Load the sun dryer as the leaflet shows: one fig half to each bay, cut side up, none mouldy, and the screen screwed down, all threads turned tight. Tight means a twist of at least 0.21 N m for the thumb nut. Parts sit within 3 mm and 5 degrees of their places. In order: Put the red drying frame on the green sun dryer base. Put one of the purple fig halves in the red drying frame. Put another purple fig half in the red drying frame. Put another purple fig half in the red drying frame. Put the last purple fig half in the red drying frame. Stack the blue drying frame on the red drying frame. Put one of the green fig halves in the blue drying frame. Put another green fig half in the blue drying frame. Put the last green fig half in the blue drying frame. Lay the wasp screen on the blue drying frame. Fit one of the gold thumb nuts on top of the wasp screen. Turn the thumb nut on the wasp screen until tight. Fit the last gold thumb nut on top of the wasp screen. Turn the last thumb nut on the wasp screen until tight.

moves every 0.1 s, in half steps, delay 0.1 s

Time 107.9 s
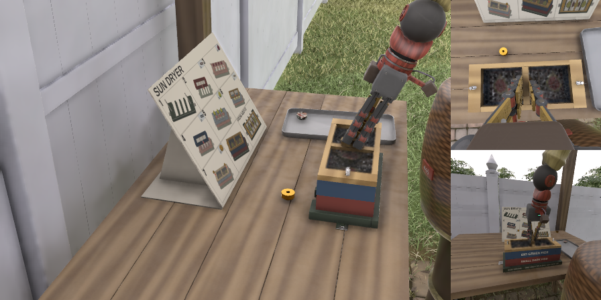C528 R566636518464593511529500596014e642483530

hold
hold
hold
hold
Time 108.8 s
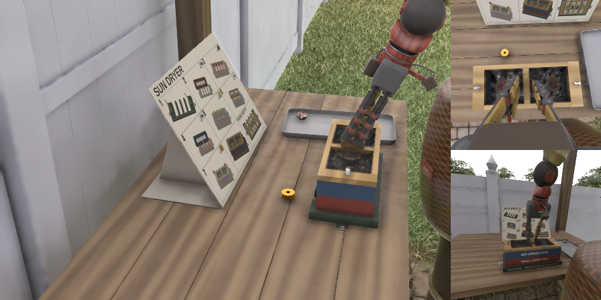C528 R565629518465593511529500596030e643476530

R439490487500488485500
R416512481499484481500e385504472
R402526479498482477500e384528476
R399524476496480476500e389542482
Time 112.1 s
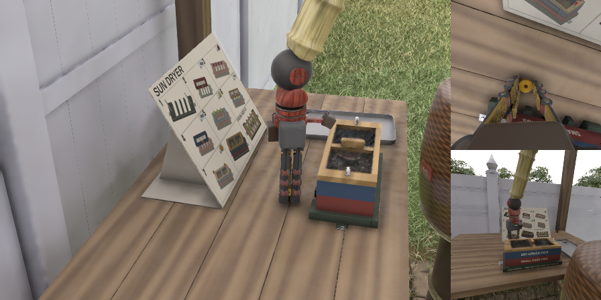C528 R529662508500600499496501600028e582503520

hold
hold
hold
hold
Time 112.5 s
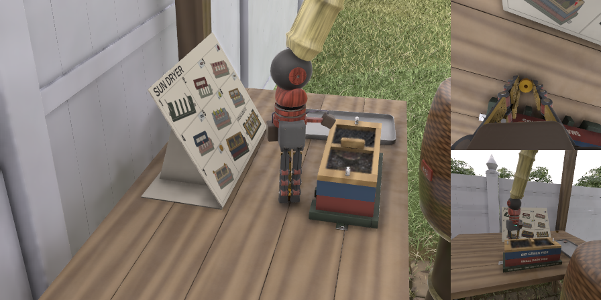C528 R529662508500600500496500600028e582503519

R501472502
R502446501500496500500
R501424498500472500500
R504422495500446500500
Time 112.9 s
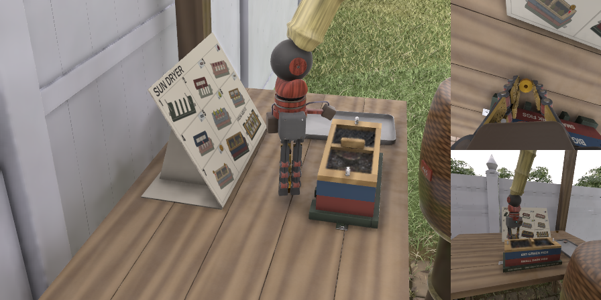C528 R529654508500600500488500599028e587498520

R500428484500426500500
R499440473498416499500
R499452466498412499500
R499460465500412500500
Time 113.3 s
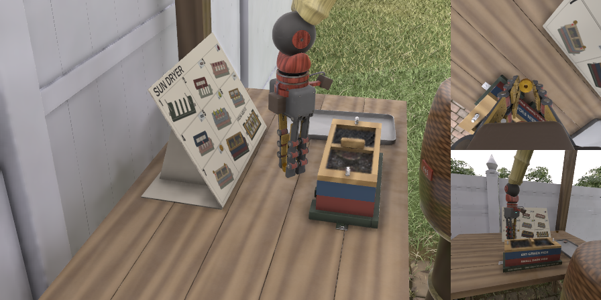C528 R528641503500600500436500577028e593491519

R503462466500412500500
R512462466500412500500
R521464470498412499500
R529466477498412499500
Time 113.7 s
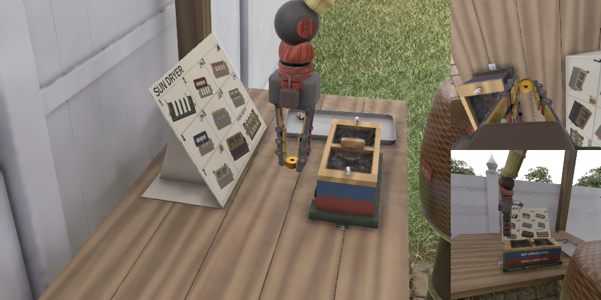C528 R530634496500600500403500525028e598488517

R534470482498412499500
R537472485498412499500
R541474486500412500500
R544474491500412500500
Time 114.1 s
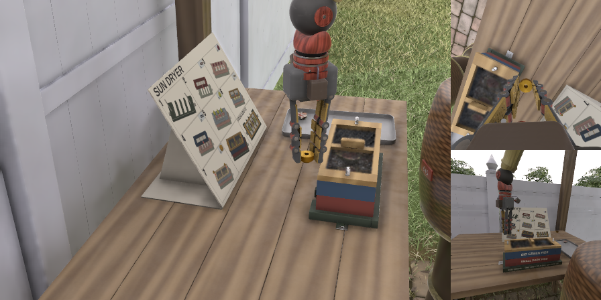C528 R537629492500600500407500462028e605483516

R547476494500412500500
R549478495498412499500
R552476493498412499500
R554476494498412499500
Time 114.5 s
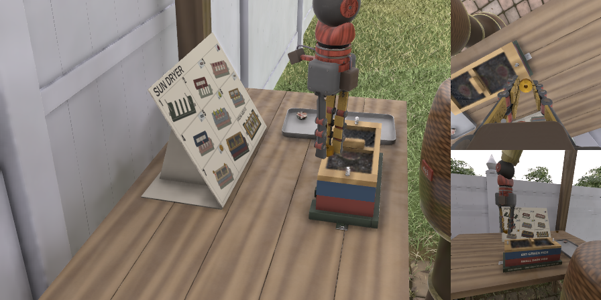C528 R547625490500600500447500415028e614479517

R560482494500414500500
R559490496500422500500
R547506496500442500500
R527518499499466498500
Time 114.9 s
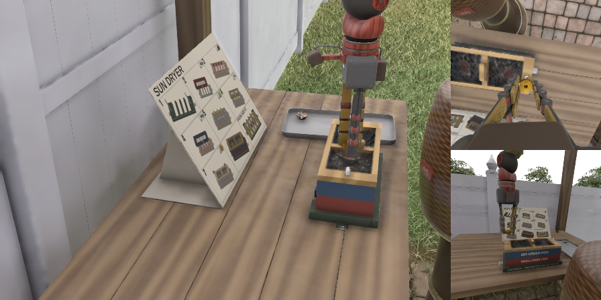C528 R558623488499600500499500400028e622476518

R512516501499486498500
hold
hold
R504496501
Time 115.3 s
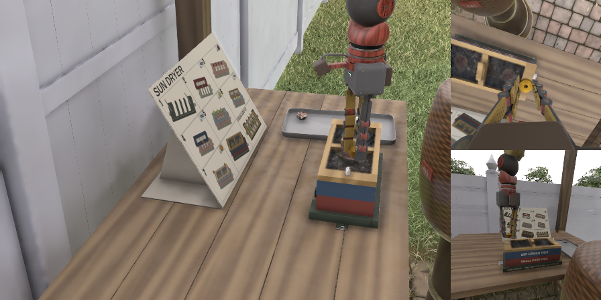C528 R559626488500600500505499400028e621477518

R504496501
hold
R495504503
R487516503
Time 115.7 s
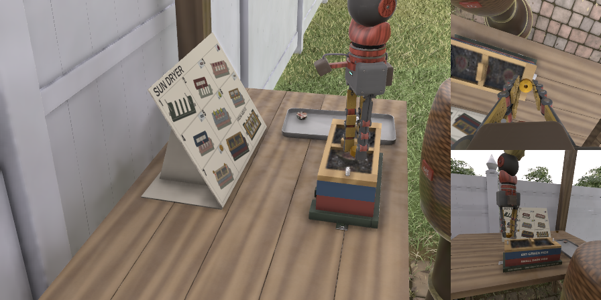C528 R559626488500600500505500400028e620477518

R482524503
R485524502
R493516504
R499504504
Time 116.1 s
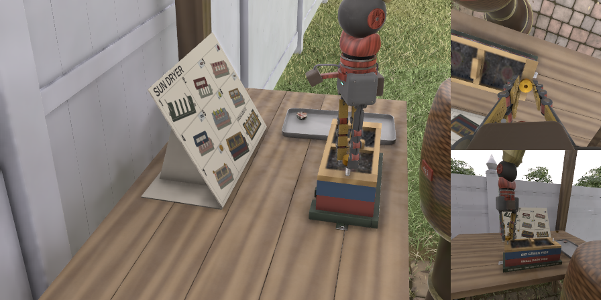C528 R556632488501600500505500400028e615480516

hold
hold
hold
R500500500
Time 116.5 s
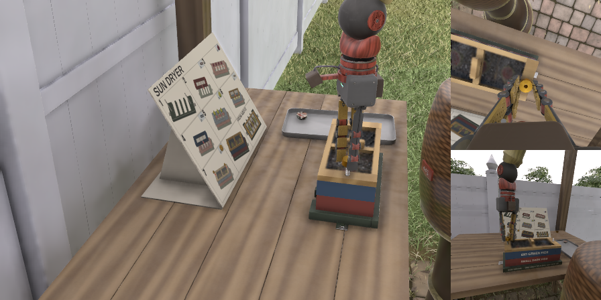C528 R556632489500600500505500400028e615480516

R500504500
R501506502
R501506502
R501508502
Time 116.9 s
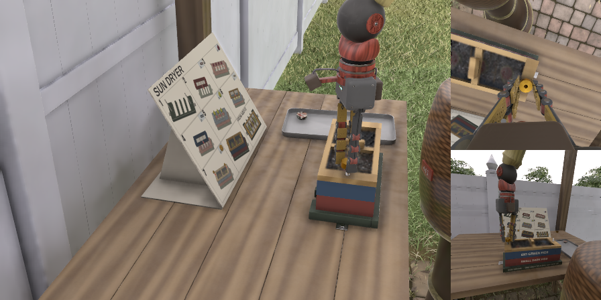C528 R556633488500600500505500400028e613481515

R501508502
R501506502
R502506501
R504504501
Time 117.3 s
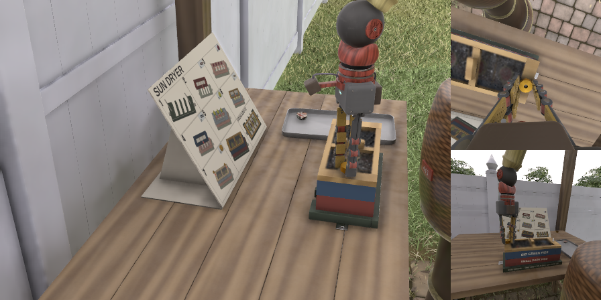C528 R556635488500600500505500400028e612482515

R501496502
hold
hold
hold
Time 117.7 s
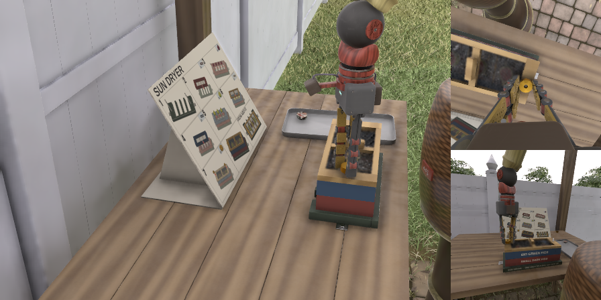C528 R556635488500600500505500400028e612482515

hold
hold
R502498501500544500500
R502498501500590500500
R502498501500612500500
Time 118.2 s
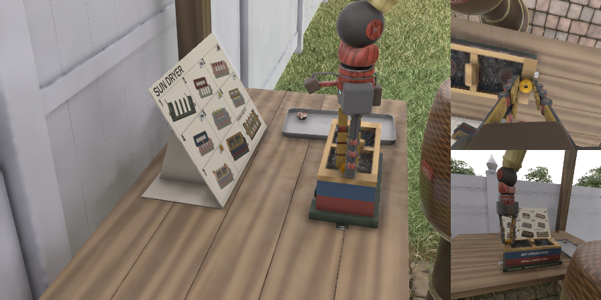C528 R556635488500600500475500403028e612482515

R502498501500612500500
R502498501502612501500
R502498501500614500500
R502498501500614500500
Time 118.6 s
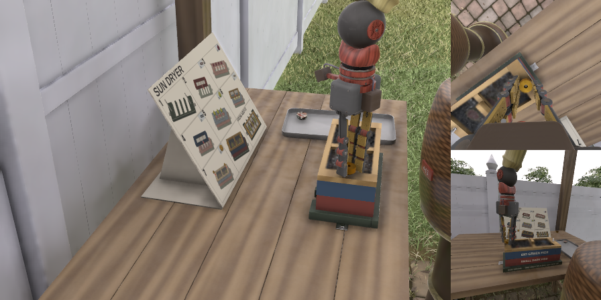C528 R556635488500600500413500451028e612482514

R502498501500614500500
R502498501500614500500
R502498501498614499500
R501498502498614499500
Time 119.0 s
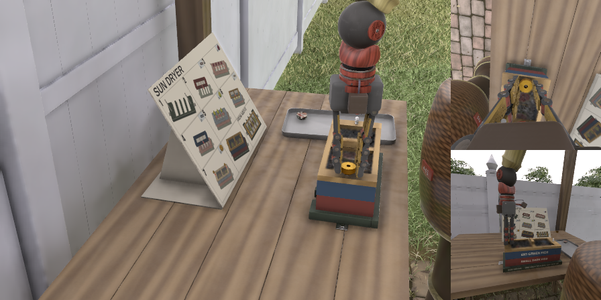C528 R556636488500600500405500530028e612482514

R501498502500614500500
R502498501500614500500
R502498501500614500500
R502498501500614500500
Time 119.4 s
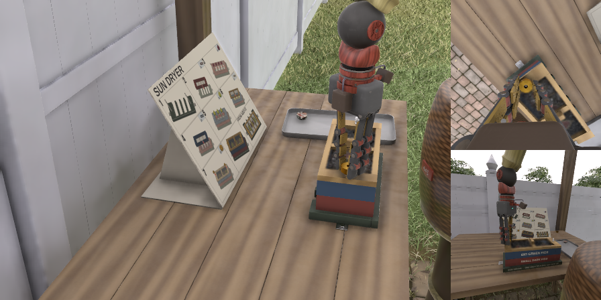C528 R556636488500600500456500590027e612482514

R501498502500614500500
R501498502500614500500
R501498502500614500500
R501498502500614500500
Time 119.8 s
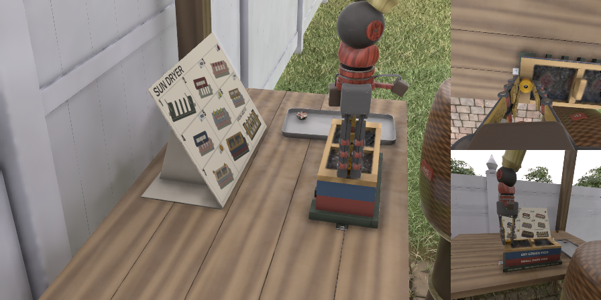C528 R556636488500600500535500594028e612482514

R502498501500614500500
R502498501500612500500
R502498501500612500500
R502498501500614500500
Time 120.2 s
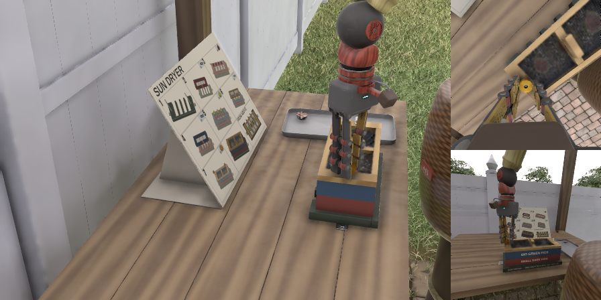C528 R556636488500600500592500539027e612482514

R502498501502614501500
R502498501502614501500
R502498501500614500510
R501498502500614500508
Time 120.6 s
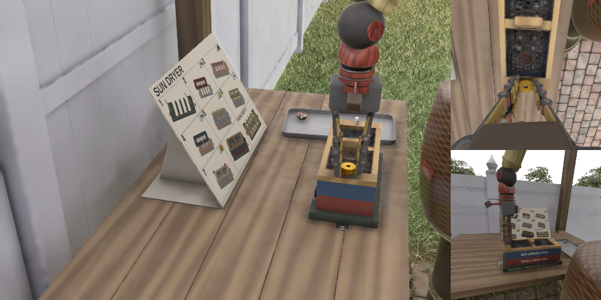C528 R556636488500600500592500460027e612482514

R501498502500598500500
R502496501500522500500
R502496501498438501500
R503496503498392501500
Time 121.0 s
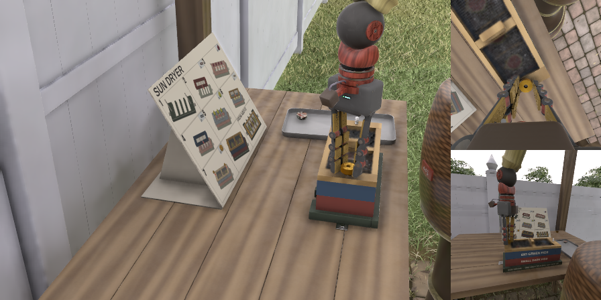C528 R556636488500600500582500443035e612482514

R503496505500384500500
R503496503500384500500
R502498501500384500500
R501498502500384500500
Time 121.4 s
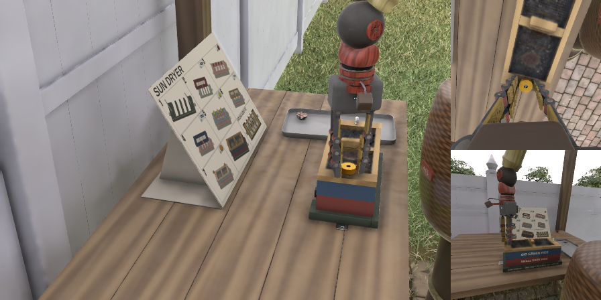C528 R556636488500600500598500522036e612482514

R501496502500384500500
R501496502498384499500
R501496502498384499500
R501496502498384501500
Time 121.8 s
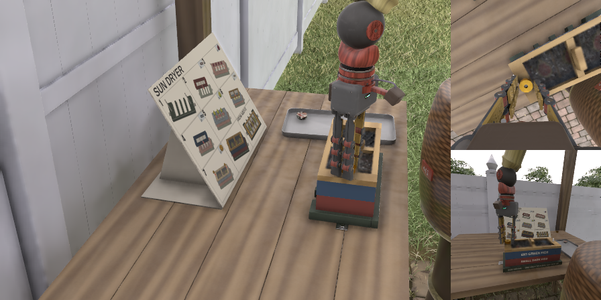C528 R556636488500600500549500587036e612482515

R502496501499382502500
R503498503500382500500
R501498502500384500500
R501498502498384499500
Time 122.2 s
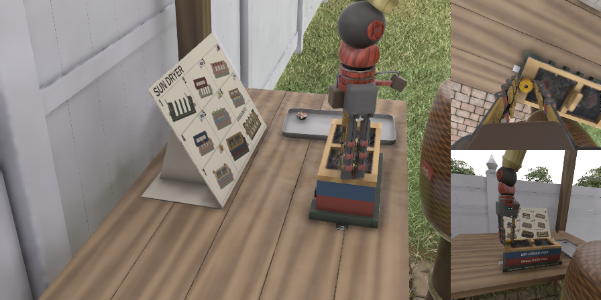C528 R556636488500600500469500595036e612482515

R501496502498384499500
R501496502499384502500
R502496501499384502500
R504496501500384500500
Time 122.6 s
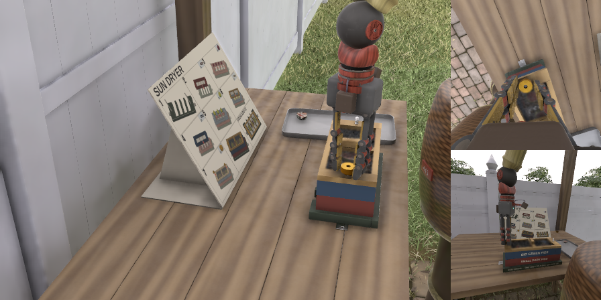C528 R556636488500600500409500541036e613482515

R501496502500384500500
R501498502498384501500
R501498502498384501500
R503496503500384500500
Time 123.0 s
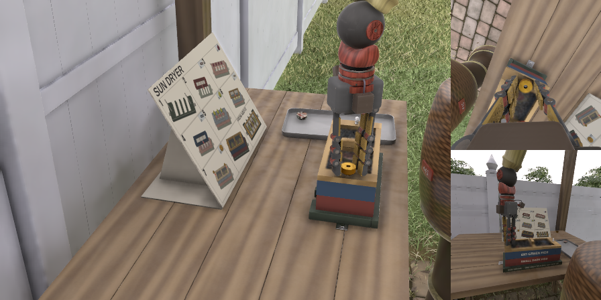C528 R556636488500600499408500460036e613482515

R501496502500382500500
R502498501500382500500
R502498501498384501488
R501496502498384501500
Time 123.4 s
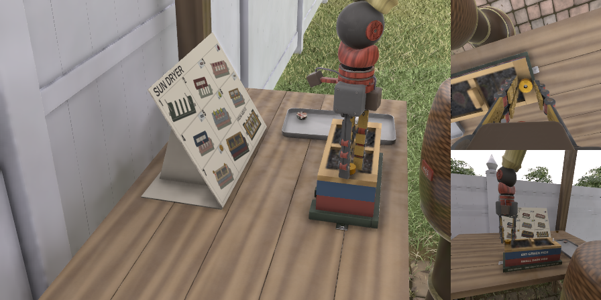C528 R556636488500600500468500405036e613483515

R503496503500392500500
R503496503500430500500
R502498501500472500500
hold
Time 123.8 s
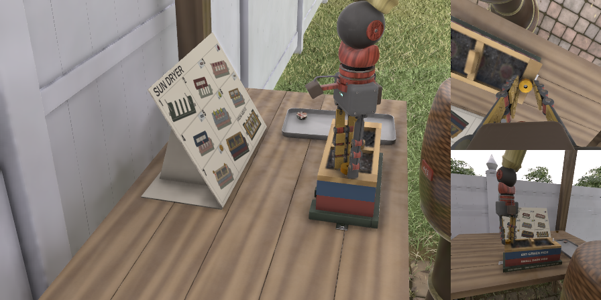C528 R556636488500600500520500402028e613483515

hold
R503496503
R503496503500500500495
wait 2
R503496503500546500500
R503496503500592500500
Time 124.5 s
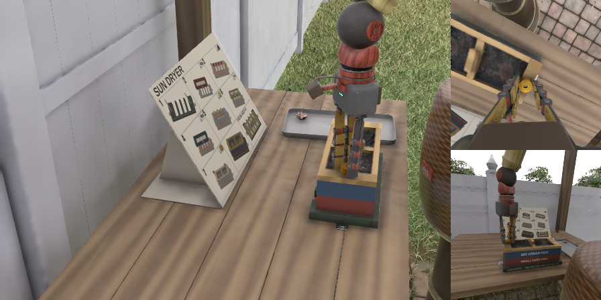C528 R556636488500600500518500402028e613482515

R503496503500616500500
R503496503500618500500
R504496501500618500500
R504496501500616500500
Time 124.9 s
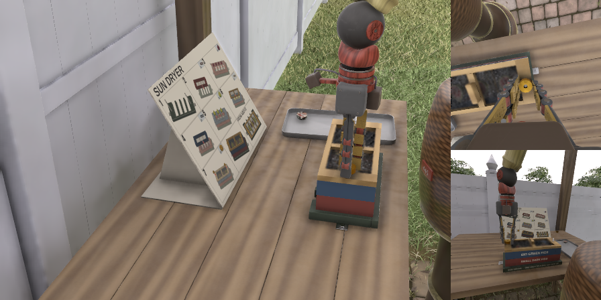C528 R556636488500600500441500419028e613482515

R504496501501616498500
R504496501501616498500
R504496501501618498500
R504496501500618500500
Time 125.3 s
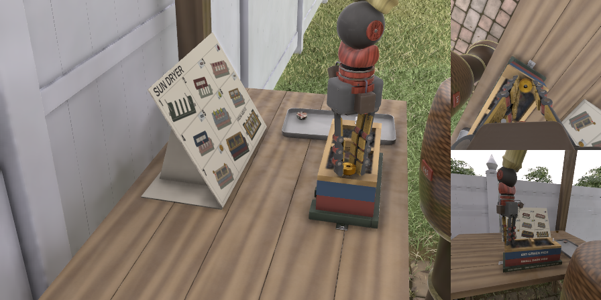C528 R556636488500600500401500489028e613482515

R504496501500618500500
R502496501500616500500
R502496501500616500500
R502496501500616500500
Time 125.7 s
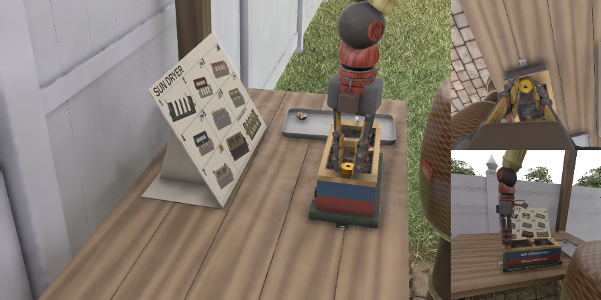C528 R556636489500600500425500566028e613483515

R502496501500618500500
R502496501500618500500
R502496501500618500500
R502496501500616500500
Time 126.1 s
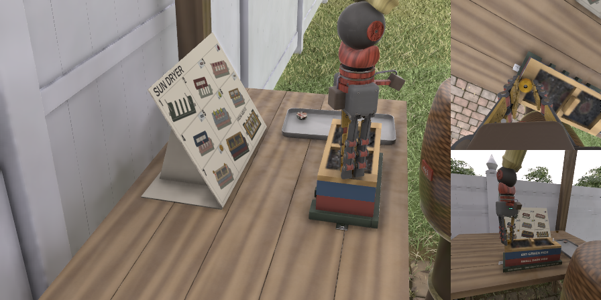C528 R556636489500600500499500600028e613483515

R502496501500616500500
R502496501500616500500
R502496501500616500500
R502496501500616500500
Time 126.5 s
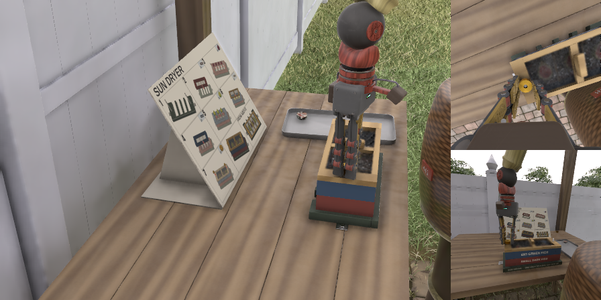C528 R556636488500600500573500568028e613483515

R500496500500616500500
R502496501500616500500
R501496502500616500500
R501496502500618500510
